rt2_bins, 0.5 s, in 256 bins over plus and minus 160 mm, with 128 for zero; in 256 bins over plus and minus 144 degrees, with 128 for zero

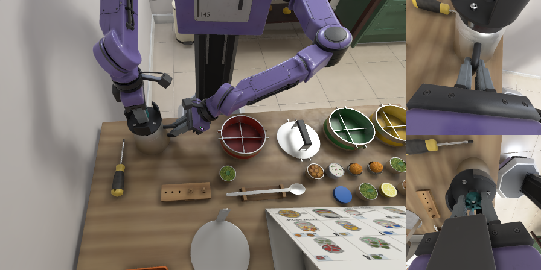R 530 -237 160, 0 0 -100, -98 -21 0, 32. L 522 -151 61, 9 -76 -64, -99 -12 0, 14. Base. Camera 895 -59 674, -50 0 -87, -2 100 1

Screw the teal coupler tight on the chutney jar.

0 128 128 128 128 128 126 255 128 128 128 128 128 128 253 128 128 128
